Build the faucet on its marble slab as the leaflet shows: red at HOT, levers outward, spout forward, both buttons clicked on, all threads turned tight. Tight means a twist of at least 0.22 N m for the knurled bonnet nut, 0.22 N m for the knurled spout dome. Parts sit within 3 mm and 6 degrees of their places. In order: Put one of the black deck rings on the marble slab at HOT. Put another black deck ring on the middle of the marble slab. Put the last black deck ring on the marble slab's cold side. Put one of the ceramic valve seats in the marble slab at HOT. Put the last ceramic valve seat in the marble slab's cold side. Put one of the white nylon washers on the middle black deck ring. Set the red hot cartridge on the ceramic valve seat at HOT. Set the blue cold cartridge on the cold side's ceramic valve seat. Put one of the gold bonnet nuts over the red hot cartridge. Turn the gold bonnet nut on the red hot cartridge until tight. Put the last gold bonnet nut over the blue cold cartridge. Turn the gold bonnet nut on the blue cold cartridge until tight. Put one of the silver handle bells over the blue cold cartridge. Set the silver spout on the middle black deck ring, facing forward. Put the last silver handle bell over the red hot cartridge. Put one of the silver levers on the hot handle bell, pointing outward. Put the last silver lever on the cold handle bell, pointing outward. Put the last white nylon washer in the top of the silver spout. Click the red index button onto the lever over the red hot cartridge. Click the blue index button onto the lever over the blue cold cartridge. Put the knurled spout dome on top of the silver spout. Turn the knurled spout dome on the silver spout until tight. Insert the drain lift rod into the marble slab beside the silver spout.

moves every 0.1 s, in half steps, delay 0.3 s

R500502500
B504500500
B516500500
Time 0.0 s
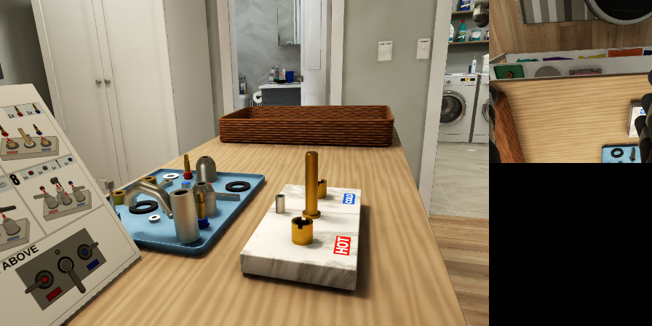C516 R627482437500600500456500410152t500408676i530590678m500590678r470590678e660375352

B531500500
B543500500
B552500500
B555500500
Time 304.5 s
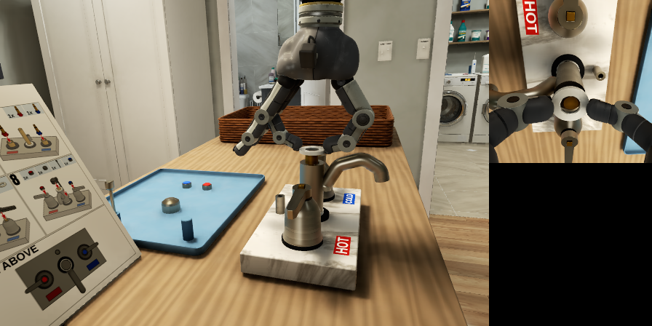C516 R525533378495600502408495538031t500472658i530607671m500526660r470609669e600394354

R504506499
R504508499
R502510498
R502512498
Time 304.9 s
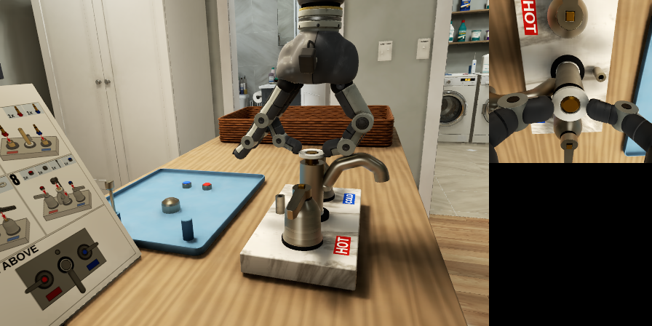C516 R525534378495600502408495538031t500472658i530607671m500526660r470609669e599394355

R504512499
R504512499
hold
hold
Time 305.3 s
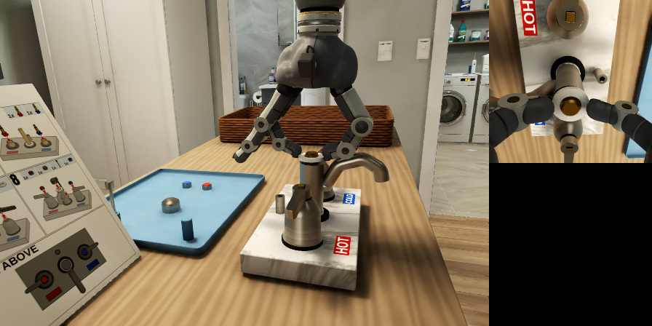C516 R525536378496600501408496538031t500472657i530607671m500526660r470609669e597394356

hold
R504510499503500506500
R504508499503500508500
hold
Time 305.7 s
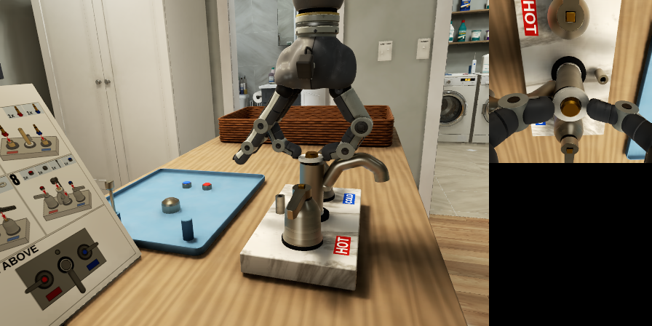C516 R525536378497600501408497538031t500472657i530607671m500526660r470609669e597395356

hold
R504500499503498506500
R504494499503496506500
R504492499503486504500
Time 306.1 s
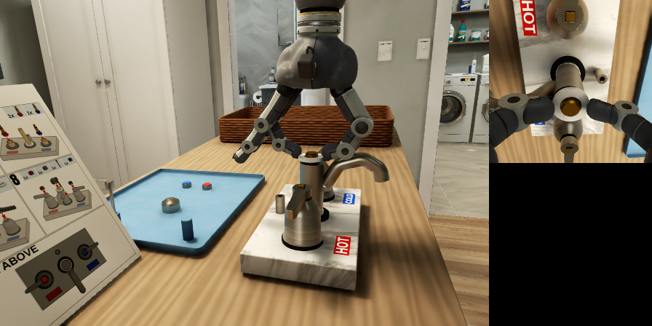C516 R525536378496600502408495538031t500472657i530607671m500526660r470609669e597394356

R504494499502472502500t500502499
R504498499500456502500i500505496r500502498
R504500499500444502500
R504504499500440502500i500505497
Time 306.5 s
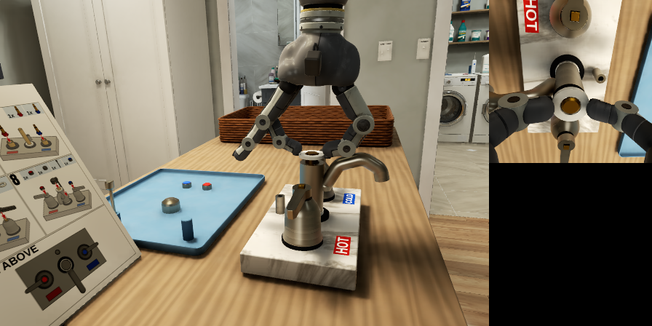C516 R525534378494600503404493527031t500472658i530607671m500526660r470609669e599394354

R504508501500440500500r500504497e476512547
R504508499500450500500
R502508502500462500500
R504508499500478500500
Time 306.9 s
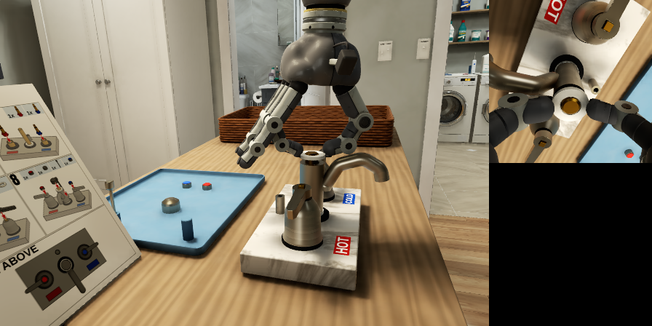C516 R525535378492600500401493487031t500472658i530607671m500526660r470606672e600394355

R502506498498492500500
hold
R504500499500500500500
hold
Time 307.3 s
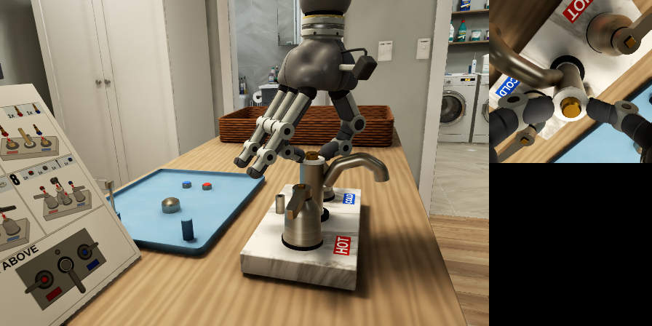C516 R525537378493600498407493463031t500472657i530610669m500526660r470606671e599395359

hold
Ri500501499r500504497
Rt500501500m500499500r500501499
Rt500499500i500501500m500501500r500501500
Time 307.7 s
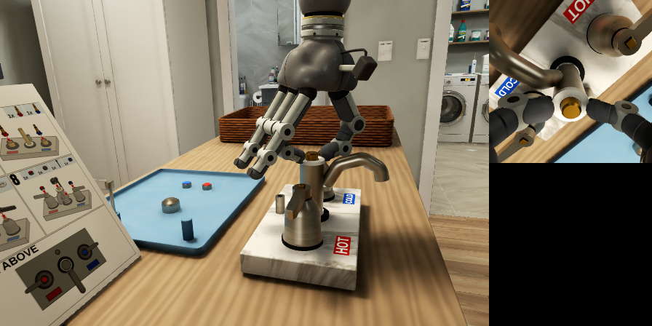C516 R525537378493600498407493463031t500472657i530610669m500526660r470606671e599395360

Rt500498500m500502500
Rt500496500m500504500
Rt500496500i500507495m500504500r500508495
Ri500511492r500513491
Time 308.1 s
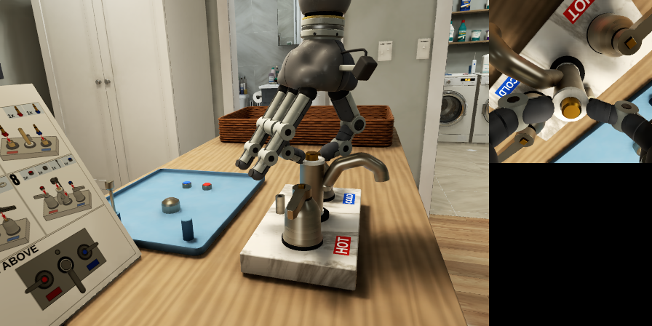C516 R525537378493600498407493463031t500472657i530608670m500526660r470605673e599395359

Ri500512491
Ri500509493r500509492
Ri500505495r500508493
Ri500503497
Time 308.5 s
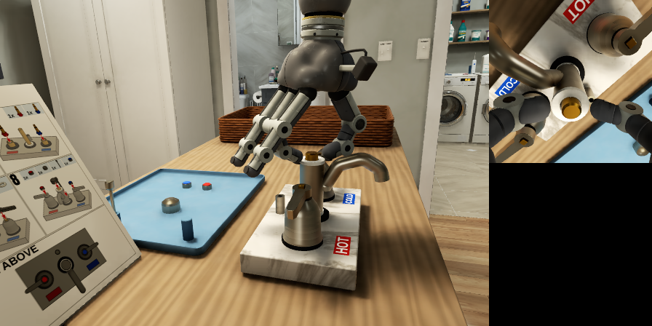C516 R525537378493600498407493463039t500468657i530617664m500530660r470614666e599395360

R504490497
R504476497
R502464500i500501499r500501499
R502460500500498500500
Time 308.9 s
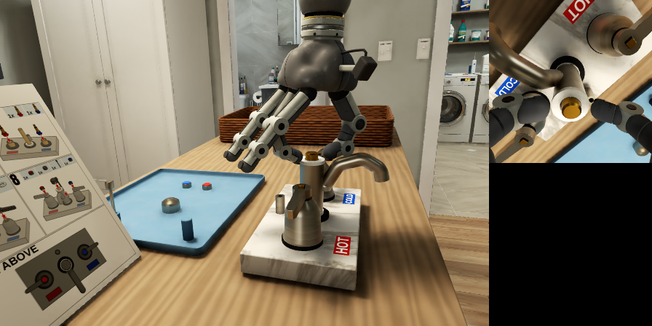C516 R525537378493600498407493463040t500467657i530623658m500530660r470623658e599395360

R504474497
hold
hold
hold
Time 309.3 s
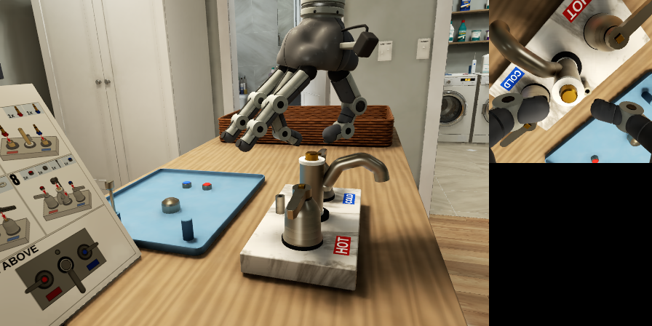C516 R525529378493600499408493463040t500467657i530624657m500530660r470624657e603393354

R487498519t500505501m500495500
R468496540
R454504559t500505500m500495500
R445514569t500499499m500499499
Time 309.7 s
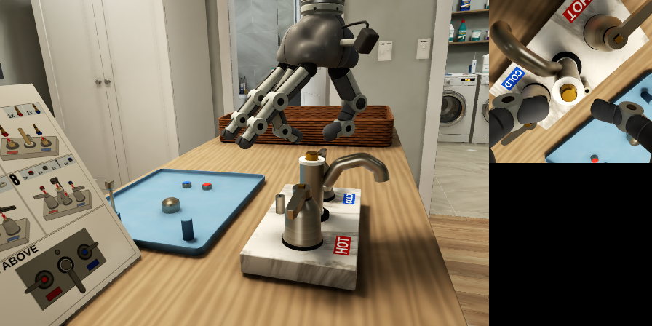C516 R525529378493600498408493462040t500467657i530624657m500530660r470624657e603393353

R438528574t500502499i500498502m500495498r500498502
R433540579t500501500i500501500m500499500r500501500
R433548581502498500500t500501499i500499501m500497499r500499501
R435552581t500504498i500495505m500492497r500495504
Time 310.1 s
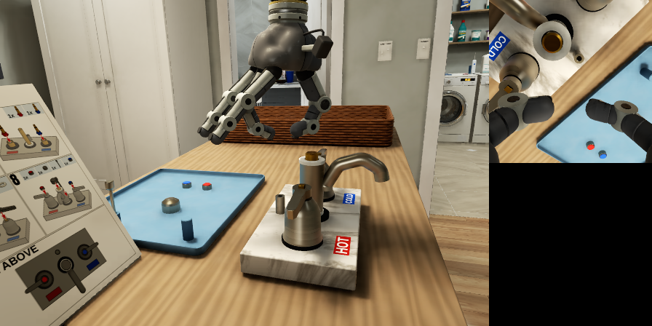C516 R511532394494600498408493462030t500471658i530624657m500525659r470624657e592399370

R435554579t500501500i500499500m500499500r500499500
R435554579t500501501i500503497m500503502r500505496
R434552577502500502500r500505496
R438550572r500505496
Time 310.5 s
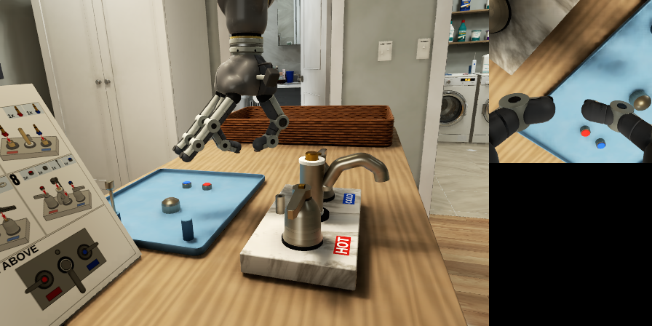C516 R497541410495600498408494462022t500474657i530621661m500519658r470619662e581408383

R446546564r500504497
R457540554500498502500
R468534538
R478528524502500502500
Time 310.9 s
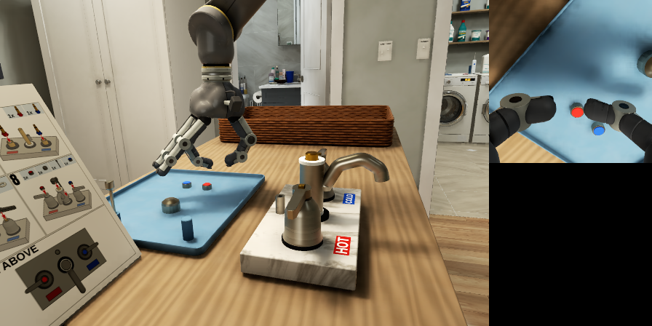C516 R483553427496600498408495462027t500474658i530624657m500524660r470622659e567425395

R490516512
hold
hold
hold
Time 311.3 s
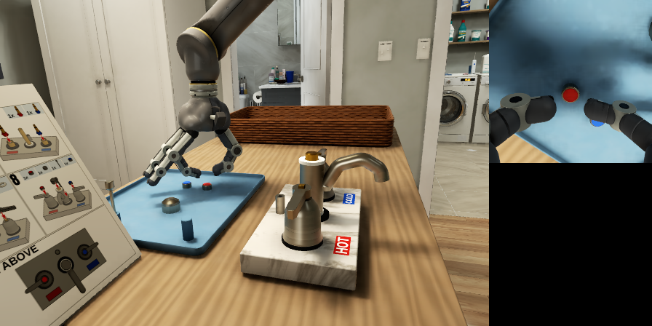C516 R476560436496600498408495461027t500474658i530624657m500524660r470625657e559438401

R504512497
R504522497
R502526498
R502524500
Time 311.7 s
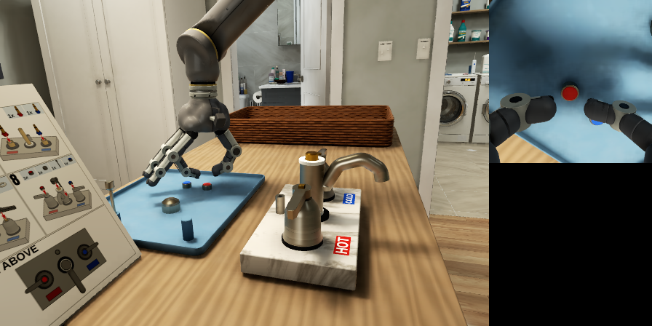C516 R476560436495600498408495461027t500474658i530624657m500524660r470625657e560438401

R504520499
R504516497
R502508498
hold
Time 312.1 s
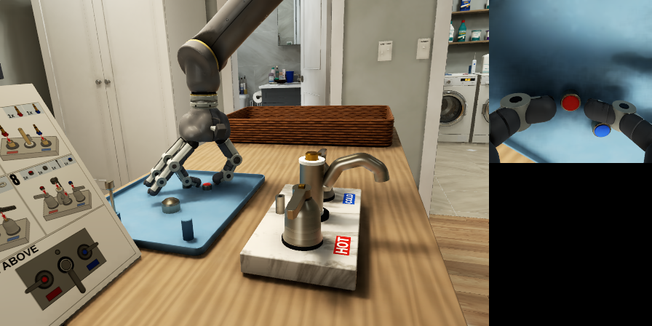C516 R476566436496600498408495461027t500474658i530624657m500524660r470625657e558440402

hold
Rt500504500m500496500
Rt500505500m500495500
Rm500495500
Rt500503501m500495500
Rt500498500m500499499
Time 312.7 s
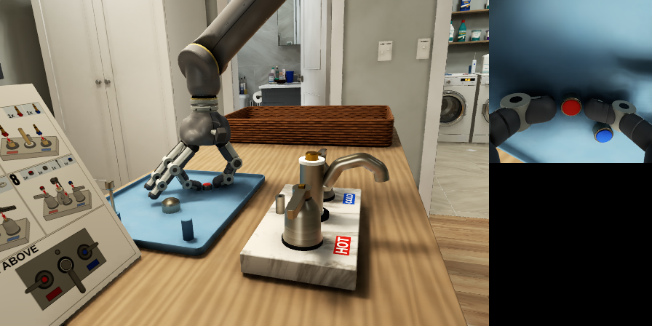C516 R476567436495600498408495461025t500475658i530624657m500523660r470625657e558441402

Rt500499499i500496503m500498498r500496503
Ri500493506r500493506
Rt500502499m500497499
Rt500502500i500494505r500495504
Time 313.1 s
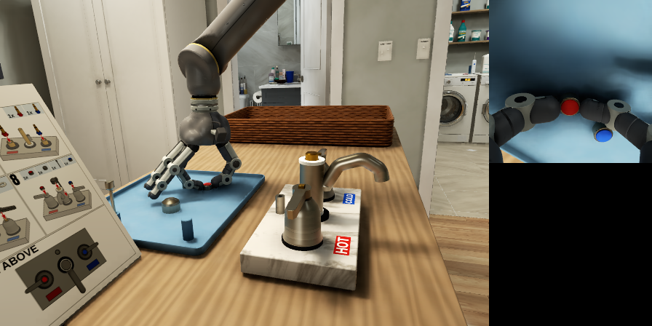C516 R476567436495600498408495461019t500477658i530623658m500519660r470624658e558441402

R504498497i500495504m500498500r500495504
R504496497i500496503r500495503
R502492500
R502488500r500498501
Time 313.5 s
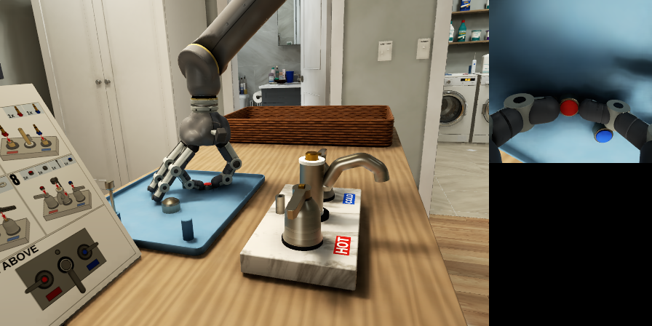C516 R476567436495600498408495461018t500477657i530616664m500518660r470617663e558441402

R504482497
R504478497
R504472497
R504468499
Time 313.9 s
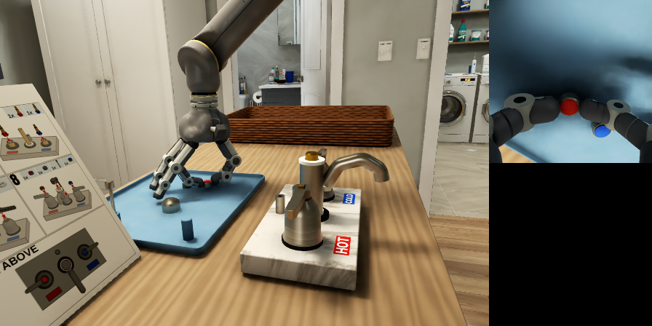C516 R476565436495600498408495461018t500478658i530614666m500518660r470613666e558440402

R504478499
hold
hold
R510482486e490514504
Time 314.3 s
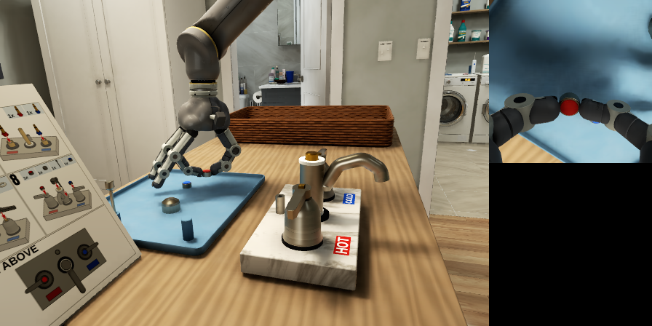C516 R476559436495600498408495461018t500478658i530614666m500518660r470613666e560437400

R519462468
R529454448500500500500
R538456430500500498500
R546456415
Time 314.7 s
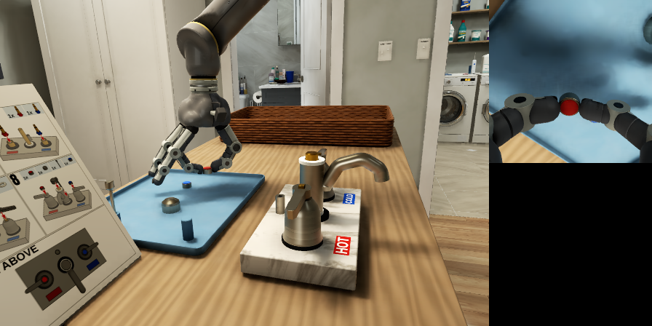C516 R477554433495600498408495461018t500478658i530614666m500518660r470613666e563432399

R554454403497500496500
R557454397
R555454397497500496500
R557454397
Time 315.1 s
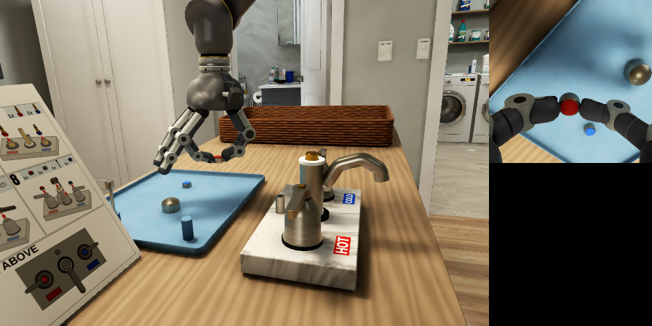C516 R486546417496600498408495461018t500478658i530614666m500518660r470613666e569421392

R557456395497500496500
R558464392497500494500
R558474390
R557484395497500496500
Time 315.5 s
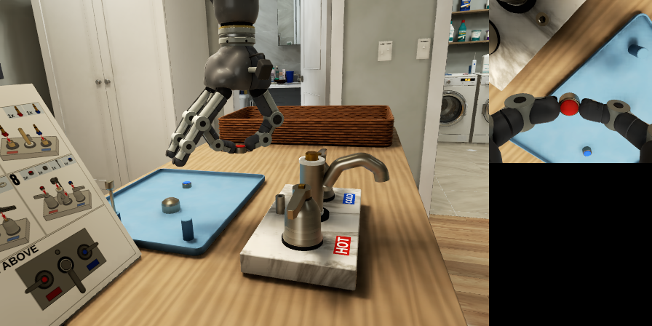C516 R498535395497600498408497461018t500478658i530614666m500518660r470613666e579407378

R554494401
R544506417497498496500
R535514433
R523522457
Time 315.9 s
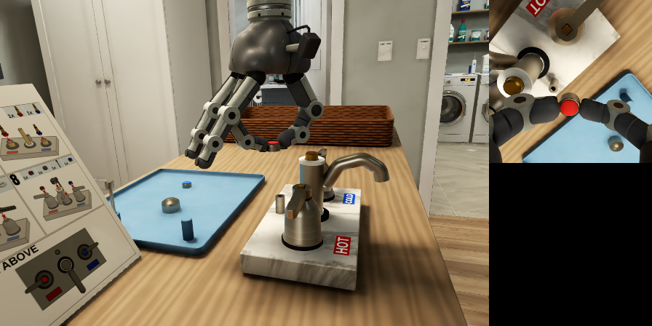C516 R512530369499600497408498462018t500478658i530614666m500518660r470613666e591396360

R512528478498500498500
R506520491
R504506497498500500500
hold
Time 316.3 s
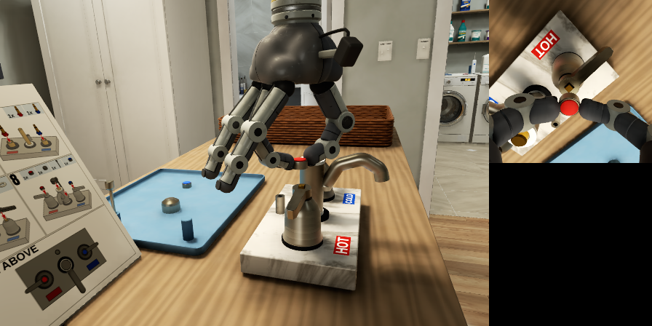C516 R517534359501600497408499461018t500478658i530614666m500518660r470613666e592396357

hold
R502508500
R504514499
R504514497
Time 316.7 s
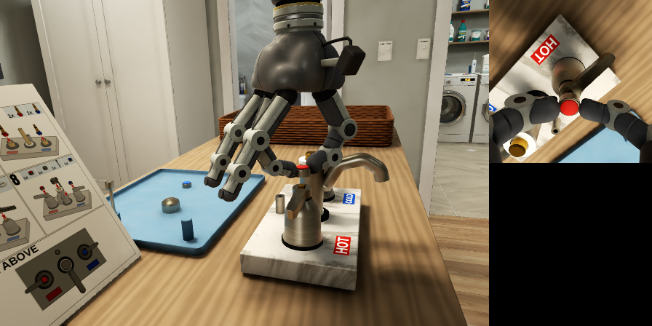C516 R517536358501600496408499461018t500478658i530614666m500518660r470613666e591396358

R504510497
R504508497
hold
R502502500
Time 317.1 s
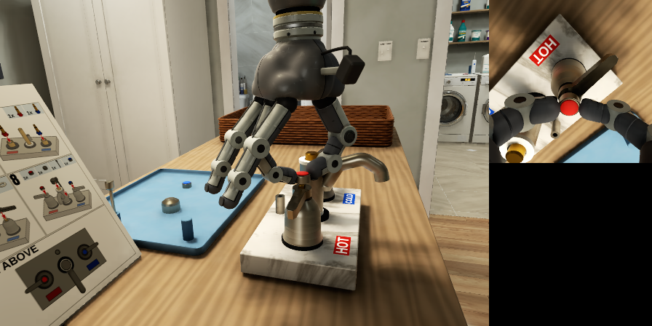C516 R517538358501600496408499461018t500478658i530614666m500518660r470613666e589397359

R502502500
hold
R504504499
hold
hold
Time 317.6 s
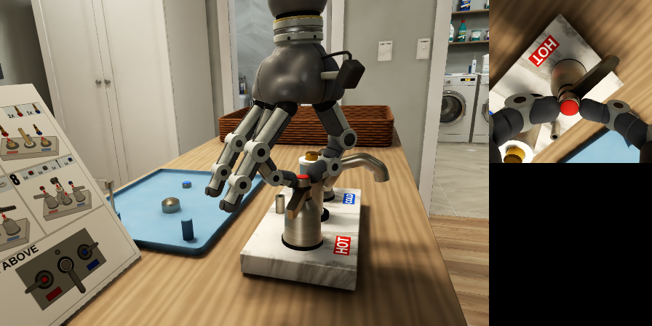C516 R517539358501600496408499461018t500478658i530614666m500518660r470613666e589397360

hold
R504504497t500503498i500498501m500495498r500499501
R502506498t500505497i500494504m500493497r500495503
R502506500i500492505r500493505
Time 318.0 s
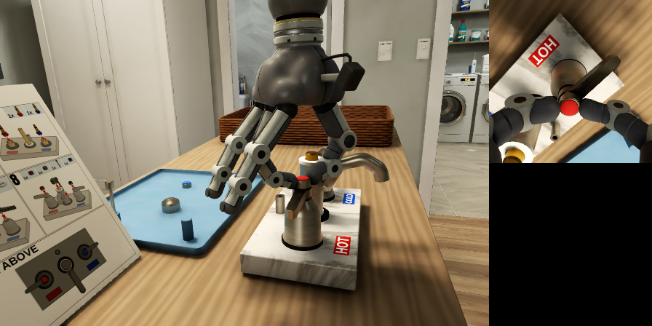C516 R517539358501600496408499461017t500478658i530614666m500518660r470613666e588397360

R504508499i500492505r500492505
R504510499t500504499i500492505r500492505
R504510499i500492504r500492505
R504512497i500493503r500492504
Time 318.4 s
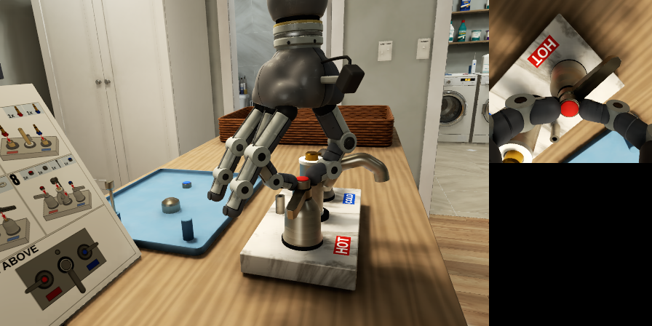C516 R517540358501600496408499461016t500479656i530607670m500518659r470608669e587398360

R504514497
Ri500496502r500496502
Rm500492498r500498501
hold
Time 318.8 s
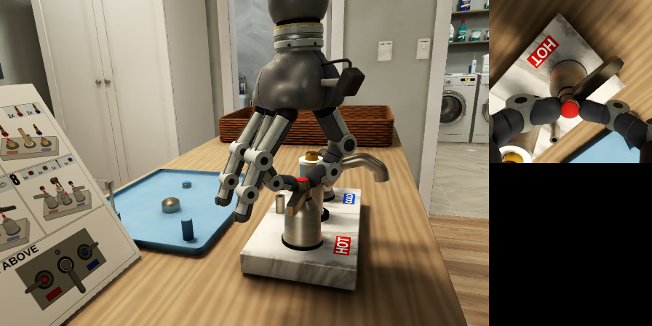C516 R517541358501600496408499461015t500479656i530599674m500518658r470599674e587398360

hold
R504506499t500503501m500493500r500499500
R504500499t500502501m500494500
R504498497
R504496499
R504494499i500501500r500501500
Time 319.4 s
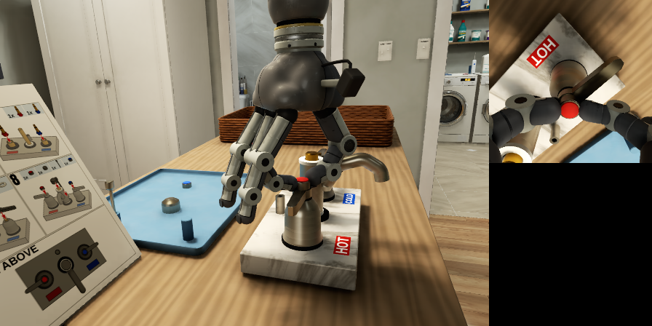C516 R517541358501600496408499461016t500479656i530595676m500518658r470595676e587398360

R504494499i500501499m500494497r500502499
Ri500502499r500502499
Rr500502499
Ri500502499r500502499
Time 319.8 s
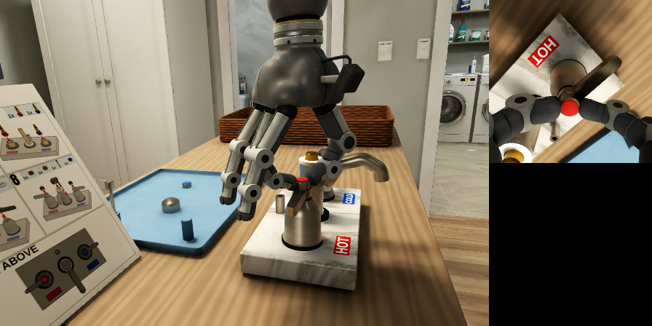C516 R517540358501600496408499461016t500478657i530595676m500518660r470595676e588397360

Ri500502499r500502499
Rt500501499m500496498
Rt500501500i500499500m500499500r500499500
Rt500499500m500501500
Rt500497500m500502500
Rt500496500m500503500
R502500498m500503500
hold
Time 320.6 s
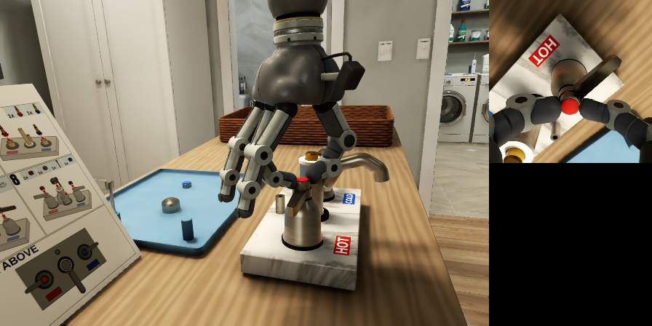C516 R517539358501600496408499461017t500479657i530596675m500519661r470596675e588397360

Ri500511494m500502499r500513494
Ri500516491r500519490
Rt500499501i500521487m500501500r500516490
Ri500516489r500515489
R504492499i500512491r500511491
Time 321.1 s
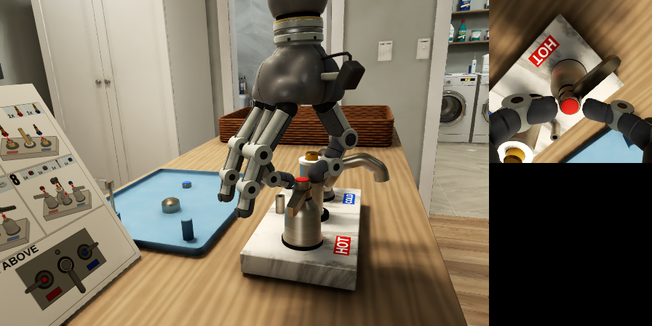C516 R517539358501600496408499461024t500475657i530602672m500522660r470604672e588397359

R504482499
R504474497i500504497r500504497
R502472498
R502482498
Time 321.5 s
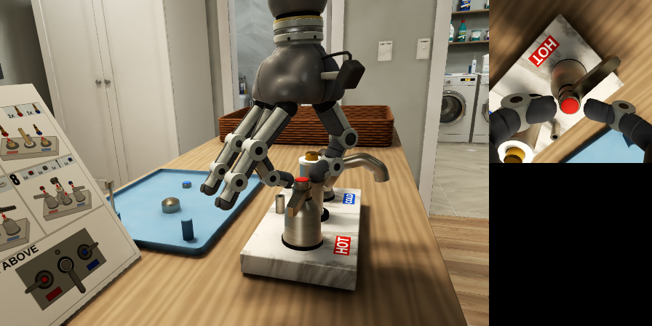C516 R517538358501600496408499461026t500474658i530620660m500523660r470621660e589397359

hold
R502500500
hold
R500498502m500501500
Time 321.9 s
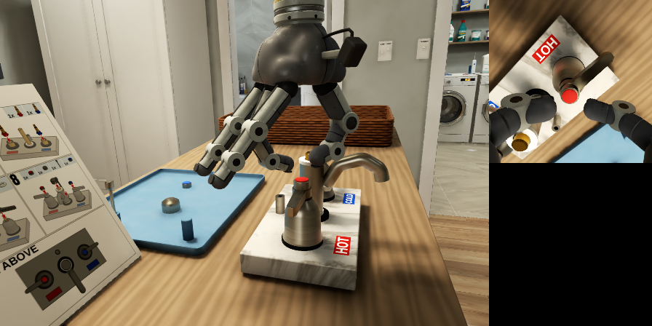C516 R518533358501600496408499461026t500474658i530625657m500523660r470625657e593395357

R489486518
R476478539
R462484563500498502500
R449494582e444534573
